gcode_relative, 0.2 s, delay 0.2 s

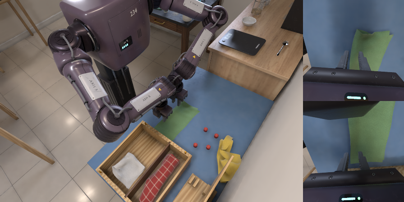R 294 -38 56, -1 0 -100, 100 1 -1, 26. L 295 89 56, 0 0 -100, 100 1 0, 27. Base. Camera 648 -397 901, -45 39 -80, 75 65 -10

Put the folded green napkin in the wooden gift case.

T1 G91 G1 X-1.6 Y1.6 Z-13.6 A0.0 B0.0 C0.0 S22.9
T2 G91 G1 X-0.9 Y1.1 Z-13.1 A0.0 B0.0 C0.0 S23.7
